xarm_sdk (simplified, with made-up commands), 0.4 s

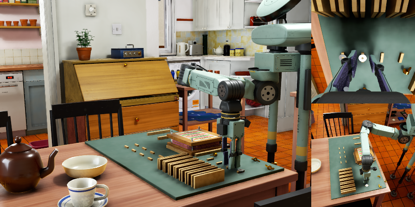R 521 409 786, 0 0 -100, 39 -92 0, 33. Base. Camera 946 1600 1199, -14 -98 -16, -99 15 -2
arm.set_servo_cartesian([520.5, 409.0, 786.0, -179.9, -0.2, 23.0])
arm.set_gripper_position(232)
base.move(0.0, 0.0, 0.0)

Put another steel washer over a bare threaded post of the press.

arm.set_servo_cartesian([520.7, 408.9, 786.0, -179.9, -0.3, 23.0])
arm.set_gripper_position(97)
base.move(0.1, 0.0, 0.0)
